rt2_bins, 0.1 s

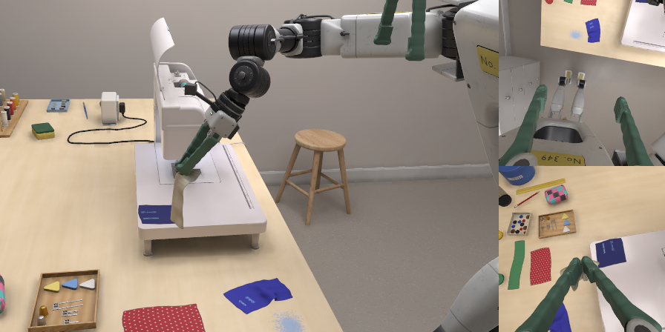R 729 -254 1009, 57 0 -82, 0 -100 0, 1. L 349 -63 1328, 0 0 -100, 0 -100 0, 124. Camera 842 891 1517, -21 -89 -40, -98 20 6

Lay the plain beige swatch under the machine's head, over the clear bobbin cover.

0 130 112 128 128 128 128 255 128 128 128 128 128 128 0
